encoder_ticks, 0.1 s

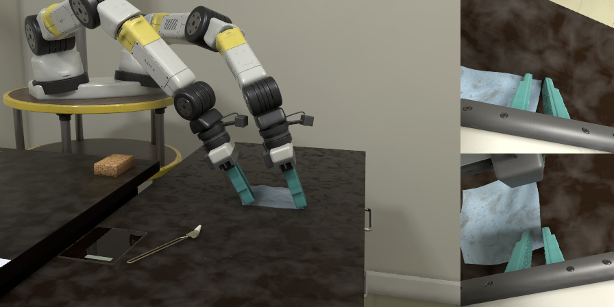R joints -4 73 17 70 -13 19 -36, 776 125 20, 30 40 -87, 80 -60 0, 20. L joints 4 80 10 40 -46 53 -104, 856 219 20, 23 30 -93, 80 -60 0, 20. Camera 1786 -539 433, -83 50 -25, 51 86 2
1997,2874,2247,2843,1896,2262,1641,20,2089,2964,2160,2505,1523,2646,860,20

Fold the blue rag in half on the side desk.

1998,2882,2246,2839,1895,2258,1639,20,2088,2969,2158,2505,1522,2642,863,20
